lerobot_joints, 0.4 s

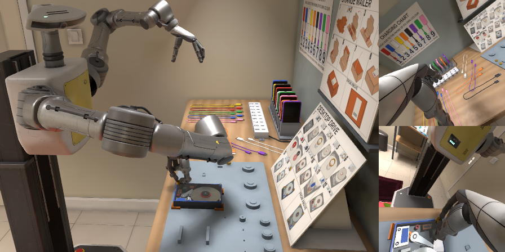R joints 83 56 -98 96 -44 70 73, 468 -122 51, -3 1 -100, -81 58 3, 1, tips 18 38 123, 20 61 124, 7 48 68, -11 46 60. L joints 61 119 -36 137 100 -65 47, 451 419 335, 0 0 -100, -100 0 0, 104, tips 9 10 133, 25 -112 135, 6 -113 135, -11 -113 131. Torso joints 644. Base. Camera 604 -1133 662, -9 92 -38, 100 9 -2
{"right_j1.pos": 83.2, "right_j2.pos": 55.6, "right_j3.pos": -98.5, "right_j4.pos": 95.5, "right_j5.pos": -44.3, "right_j6.pos": 69.9, "right_j7.pos": 73.1, "right_grip.pos": 1, "right_thumb_x.pos": 17.5, "right_thumb_y.pos": 38.0, "right_thumb_z.pos": 122.8, "right_index_x.pos": 19.7, "right_index_y.pos": 61.5, "right_index_z.pos": 124.0, "right_middle_x.pos": 7.1, "right_middle_y.pos": 48.2, "right_middle_z.pos": 68.0, "right_ring_x.pos": -11.2, "right_ring_y.pos": 46.2, "right_ring_z.pos": 59.9, "left_j1.pos": 61.1, "left_j2.pos": 119.5, "left_j3.pos": -36.0, "left_j4.pos": 137.0, "left_j5.pos": 99.8, "left_j6.pos": -64.7, "left_j7.pos": 47.5, "left_grip.pos": 100, "left_thumb_x.pos": 8.8, "left_thumb_y.pos": 9.9, "left_thumb_z.pos": 133.1, "left_index_x.pos": 24.9, "left_index_y.pos": -112.5, "left_index_z.pos": 134.8, "left_middle_x.pos": 6.5, "left_middle_y.pos": -112.6, "left_middle_z.pos": 135.3, "left_ring_x.pos": -11.4, "left_ring_y.pos": -113.3, "left_ring_z.pos": 131.3, "t1.pos": 643.9, "forward.pos": 0.0, "left.pos": 0.0, "turn_left.pos": 0.0}

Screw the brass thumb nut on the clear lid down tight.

{"right_j1.pos": 87.0, "right_j2.pos": 69.7, "right_j3.pos": -108.9, "right_j4.pos": 113.6, "right_j5.pos": -48.3, "right_j6.pos": 27.7, "right_j7.pos": 116.9, "right_grip.pos": 0, "right_thumb_x.pos": 19.3, "right_thumb_y.pos": 48.5, "right_thumb_z.pos": 118.9, "right_index_x.pos": 21.1, "right_index_y.pos": 52.0, "right_index_z.pos": 119.8, "right_middle_x.pos": 7.1, "right_middle_y.pos": 48.2, "right_middle_z.pos": 68.0, "right_ring_x.pos": -11.1, "right_ring_y.pos": 46.3, "right_ring_z.pos": 59.9, "left_j1.pos": 61.2, "left_j2.pos": 119.3, "left_j3.pos": -35.7, "left_j4.pos": 136.6, "left_j5.pos": 100.0, "left_j6.pos": -65.1, "left_j7.pos": 47.2, "left_grip.pos": 100, "left_thumb_x.pos": 8.8, "left_thumb_y.pos": 9.9, "left_thumb_z.pos": 133.1, "left_index_x.pos": 24.9, "left_index_y.pos": -112.5, "left_index_z.pos": 134.8, "left_middle_x.pos": 6.5, "left_middle_y.pos": -112.5, "left_middle_z.pos": 135.3, "left_ring_x.pos": -11.4, "left_ring_y.pos": -113.3, "left_ring_z.pos": 131.3, "t1.pos": 641.2, "forward.pos": -0.2, "left.pos": 0.0, "turn_left.pos": 0.0}
